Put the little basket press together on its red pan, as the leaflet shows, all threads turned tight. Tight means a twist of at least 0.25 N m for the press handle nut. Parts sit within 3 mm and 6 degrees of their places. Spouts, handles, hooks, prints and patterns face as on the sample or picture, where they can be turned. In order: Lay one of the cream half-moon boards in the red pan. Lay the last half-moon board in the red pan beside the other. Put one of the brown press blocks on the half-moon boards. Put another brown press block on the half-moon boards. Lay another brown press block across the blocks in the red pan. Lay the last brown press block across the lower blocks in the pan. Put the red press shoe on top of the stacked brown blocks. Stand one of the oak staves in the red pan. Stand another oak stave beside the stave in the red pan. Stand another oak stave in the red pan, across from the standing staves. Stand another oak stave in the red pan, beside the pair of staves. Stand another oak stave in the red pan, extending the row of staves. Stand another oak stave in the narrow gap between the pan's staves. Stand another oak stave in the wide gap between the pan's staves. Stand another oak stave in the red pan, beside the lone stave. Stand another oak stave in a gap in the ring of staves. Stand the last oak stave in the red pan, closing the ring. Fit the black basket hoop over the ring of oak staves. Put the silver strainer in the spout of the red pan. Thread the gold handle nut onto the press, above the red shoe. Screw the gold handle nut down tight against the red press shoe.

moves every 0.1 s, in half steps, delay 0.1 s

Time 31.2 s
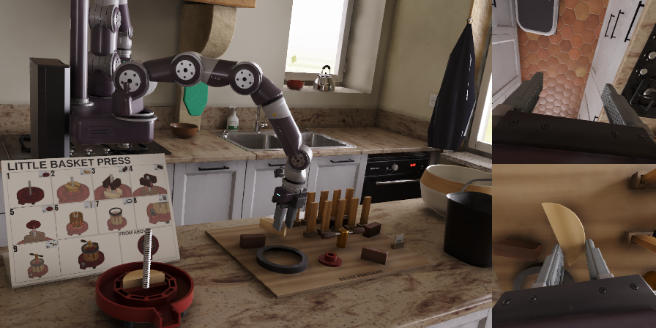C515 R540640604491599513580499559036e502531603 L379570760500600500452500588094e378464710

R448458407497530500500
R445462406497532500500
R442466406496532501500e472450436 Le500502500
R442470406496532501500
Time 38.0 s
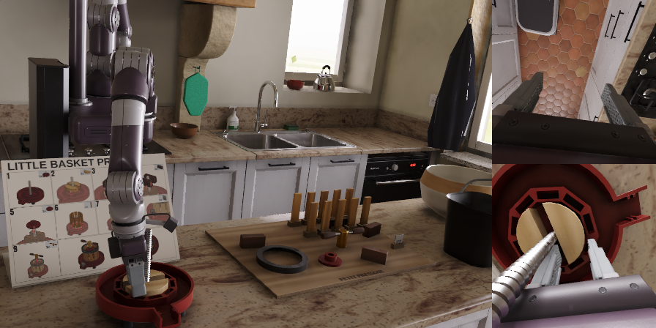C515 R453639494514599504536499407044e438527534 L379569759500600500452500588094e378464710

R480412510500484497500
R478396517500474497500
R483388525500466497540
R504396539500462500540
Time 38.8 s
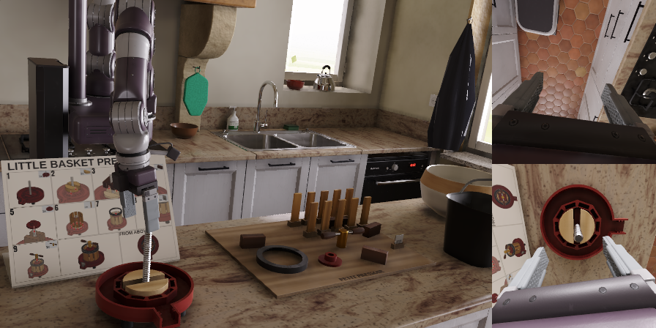C515 R454605505512599509568498427088e437497546 L379569759500600500452500588094e378464710

R572522594502462503500
R571528592501464502500
R571530592503464500500
R569532593503464500500
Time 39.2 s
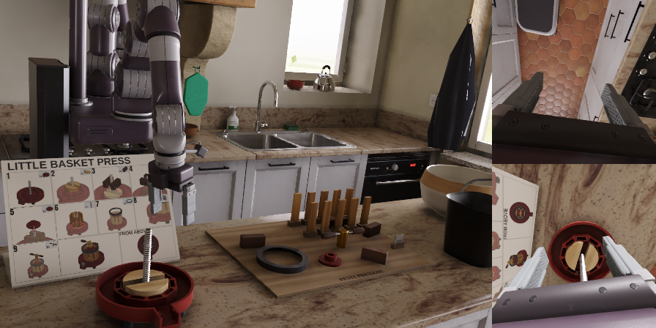C515 R469609524507599512585500448088e449494553 L379569759500600500452500588094e378464710

R571532592502464499500
R571532592502466499500
R571530592503466500500e572516534 Le500502500
R569532593504464499500
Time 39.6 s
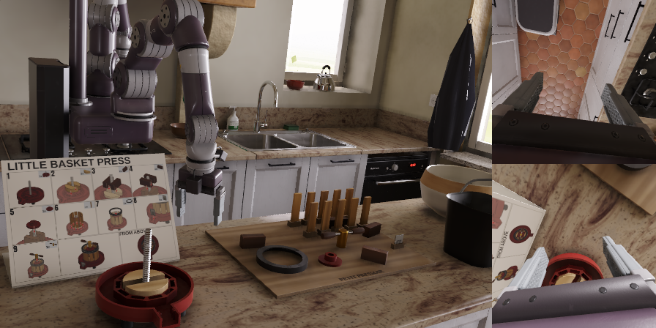C515 R483616542503599514596501470088e462497559 L379569759500600500452500588094e378464710

R569532593504464499500
R571534592503464498500
R571532592503466498500
R569532593506466498500
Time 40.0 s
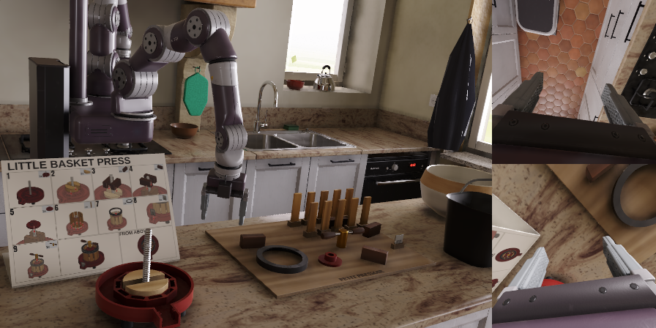C515 R498622561499599516600502495088e477501568 L379569759500600500452500588094e378464710

R570530590506466498500
R570532590505464496500
R565532584505466496500
R546532565503476498500
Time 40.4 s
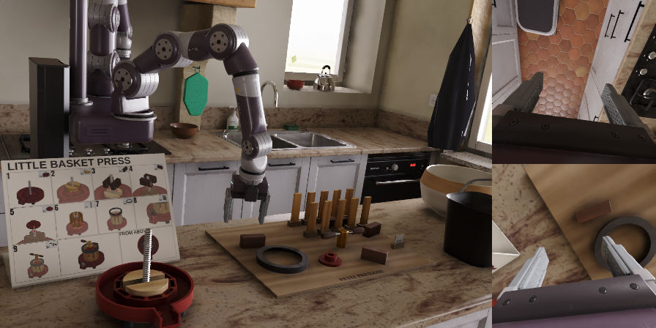C515 R512629579495598518598502520088e489509581 L379570759500600500452500588094e378464710

R525532541503486498500
R510520520
R502508506
hold
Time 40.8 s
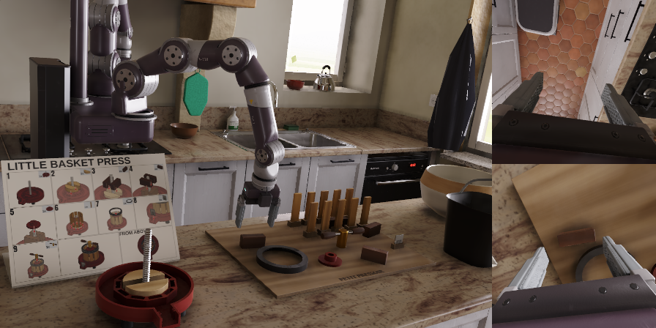C515 R519635589493598519595501532088e495516587 L379570760500600500452500588094e378464710

hold
hold
hold
R497498500
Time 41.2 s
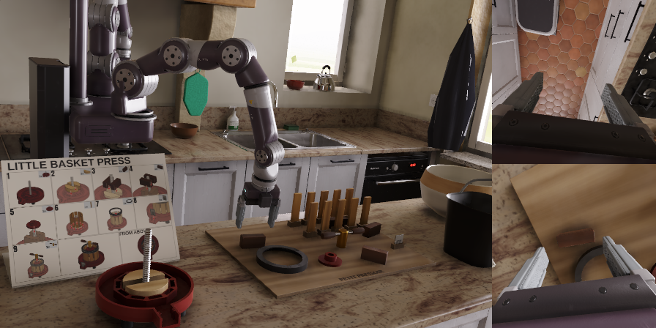C515 R519635589493598520595500532088e495516587 L379570759500600500452500588094e378464710

R496500498
hold
hold
hold
R499516506
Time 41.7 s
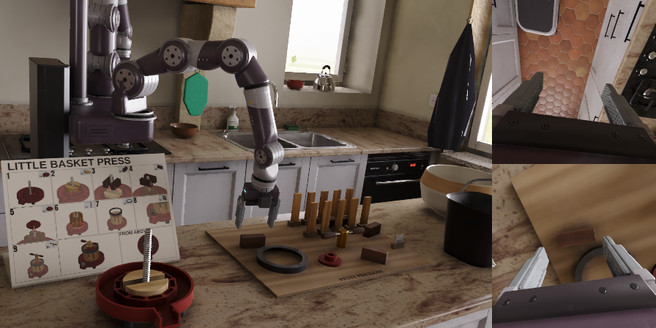C515 R519636589493598520595500532088e495516587 L379570759500600500452500588094e378464710

R502534509
R501544512
R500544510500500500500
R499536508
